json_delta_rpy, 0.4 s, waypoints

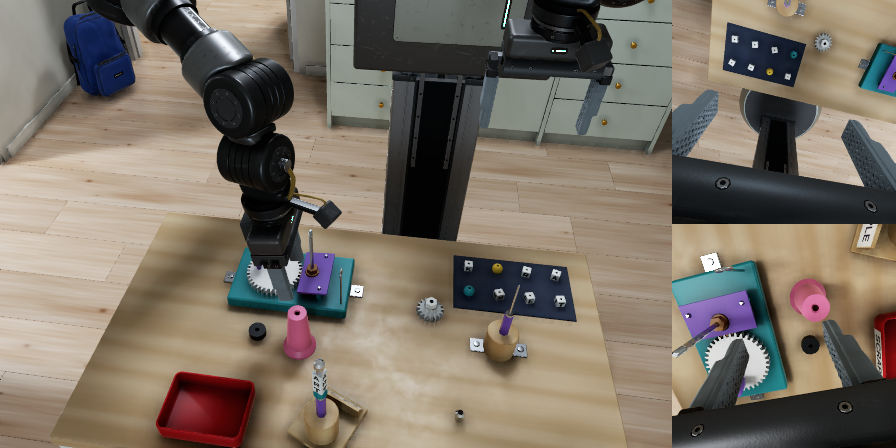R 546 -224 913, 1 15 -99, 100 -3 1, 67. L 450 85 1140, 0 0 -100, 0 -100 0, 110. Base. Camera 1091 -86 1554, -71 -9 -70, -12 99 0

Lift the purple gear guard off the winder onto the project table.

{"right": {"position": {"x": -62.4, "y": -15.7, "z": -3.8}, "rotation": {"roll": 16.0, "pitch": 0.0, "yaw": 0.2}, "grip": 0.96}, "left": {"position": {"x": 0.3, "y": -0.8, "z": -0.1}, "rotation": {"roll": 0.1, "pitch": 0.0, "yaw": 0.0}}, "base": {"forward": 0.1, "left": 0.0, "turn_left": 0.0}}
